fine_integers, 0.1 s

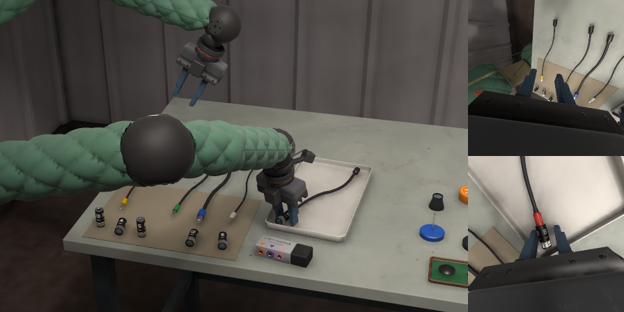R 774 -510 818, 23 4 -97, 17 -99 0, 32. L 727 -183 1024, -36 30 -89, 47 -76 -44, 38. Camera -256 -1622 1847, 54 68 -50, 78 -62 -1
77399,-51013,81807,-30927,-2595,-3598,3204,72705,-18276,102414,-25973,-7923,3653,3765

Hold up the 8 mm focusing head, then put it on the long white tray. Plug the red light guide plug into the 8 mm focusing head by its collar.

77451,-51065,83335,-30939,-2592,-3580,3203,72701,-18276,102426,-25976,-7928,3654,3765
